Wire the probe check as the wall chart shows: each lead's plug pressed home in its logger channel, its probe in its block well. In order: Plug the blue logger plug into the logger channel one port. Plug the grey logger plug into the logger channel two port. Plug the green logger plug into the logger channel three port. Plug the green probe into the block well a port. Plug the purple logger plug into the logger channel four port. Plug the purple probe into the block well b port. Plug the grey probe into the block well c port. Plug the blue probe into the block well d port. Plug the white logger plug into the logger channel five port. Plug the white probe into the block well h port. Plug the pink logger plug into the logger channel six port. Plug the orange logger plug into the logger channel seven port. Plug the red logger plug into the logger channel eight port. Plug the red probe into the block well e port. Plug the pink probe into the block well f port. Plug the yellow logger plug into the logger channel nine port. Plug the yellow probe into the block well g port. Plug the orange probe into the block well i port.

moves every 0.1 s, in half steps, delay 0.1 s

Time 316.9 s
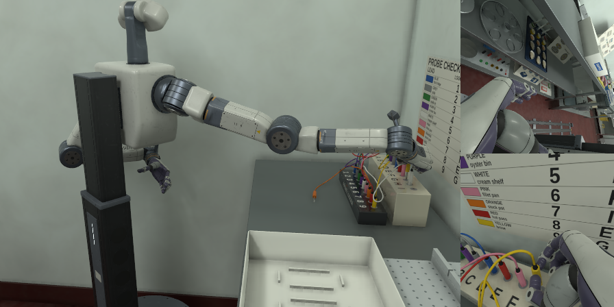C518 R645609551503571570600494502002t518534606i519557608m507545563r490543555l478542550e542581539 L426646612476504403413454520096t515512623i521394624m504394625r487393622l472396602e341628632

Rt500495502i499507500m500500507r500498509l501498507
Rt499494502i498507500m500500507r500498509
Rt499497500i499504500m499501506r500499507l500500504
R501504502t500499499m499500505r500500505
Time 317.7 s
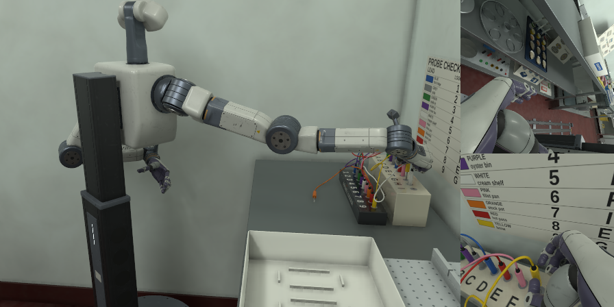C518 R645608551503571570600493502011t518529607i517565608m506543576r490540567l478539559e542581539 L426646612476504403413454520096t515512623i521394624m504394625r487393622l472396602e341628632

Rm500501500
Rm500500499
hold
Rm500500499r499501501
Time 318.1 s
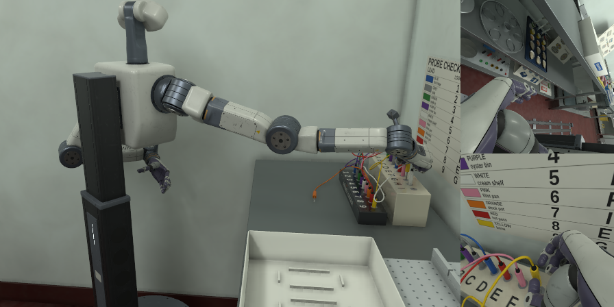C518 R645608551503571570600493502011t518529607i518565608m506544576r490540567l478539559e542581539 L426646612476504403413454520096t515512623i521394624m504394625r487393622l472396602e341628632

Rm500500499
Rm500500499
Rm500500499
Rr500501501
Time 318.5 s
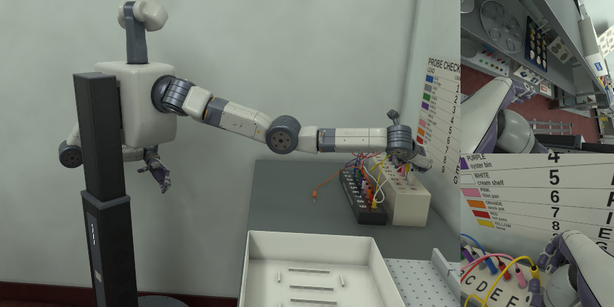C518 R645609551503571570600493502011t518529607i518565608m506544575r489540566l478539559e542581539 L426646612476504403413454520096t515512623i521394624m504394625r487393622l472396602e341628632

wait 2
R501500504494500500500m500499499
R501494504487500501500r501500502
R501492504477500502500
R501490504469502503500
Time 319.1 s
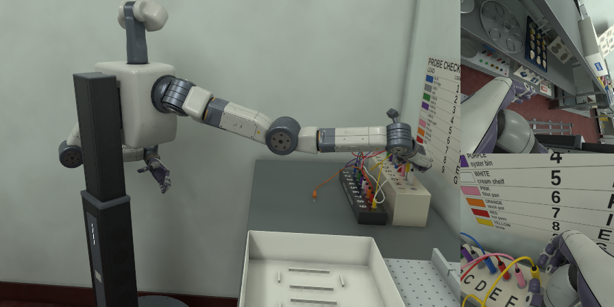C518 R645608551503574567600493502010t518529607i518564608m506543574r490541566l478539559e542583539 L426646612476504403413454520096t515512623i521394624m504394625r487393622l472396602e341628632

R500488504462502502500m500500501
R500488504460502503500
R499490503462502502500r500500499
R501492502463502504500
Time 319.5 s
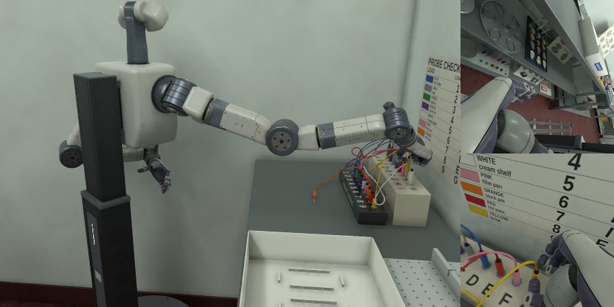C518 R645607551503587549600495502010t518529607i518564608m506543574r491541568l478539559e542584541 L426646612476503403413454520096t515512623i521394624m504394625r487393622l472396602e341628632

R501494502468502502500
R501494502477500501500
R500496500487500501500
R500498500
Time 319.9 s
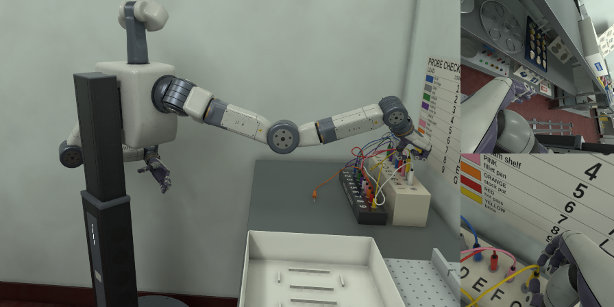C518 R645606550502595530600497502010t518529607i518564608m506543574r491541567l478539559e542584543 L426646612476503403413454520096t515512623i521394624m504394625r487393622l472396602e341628632

hold
hold
hold
Rt500505499i501495500
R499502498
